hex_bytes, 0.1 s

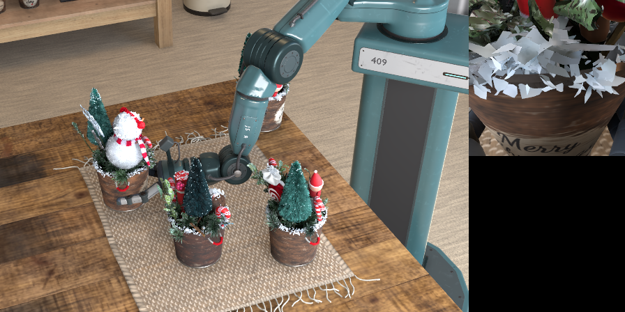R -207 960 1217, -98 12 -15, -15 0 99, 85, tips 0 -50 122, 10 50 124, -10 48 124. Camera 1021, 1 59 81, 100 -2 0

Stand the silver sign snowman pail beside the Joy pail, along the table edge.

80082B82B7AC81281156B800800800800800800800800800
